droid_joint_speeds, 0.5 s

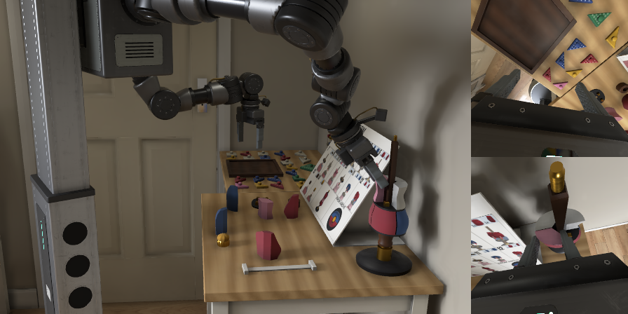R joints 76 77 -112 111 -31 -45 135, 475 -543 205, 53 -28 -80, -47 -88 0, 42. L joints 28 -7 -13 77 1 -106 14, 571 134 141, 0 0 -100, 0 -100 0, 110. Torso joints 885. Base. Camera -397 -1294 556, 52 81 -26, 84 -53 1

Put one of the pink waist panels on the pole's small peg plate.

[0.05, -0.01, -0.09, -0.01, 0.04, 0.00, 0.00, 0.66, 0.00, 0.00, 0.00, -0.01, 0.00, 0.01, 0.00, 0.00, 0.002, 0.000, 0.000, 0.000]
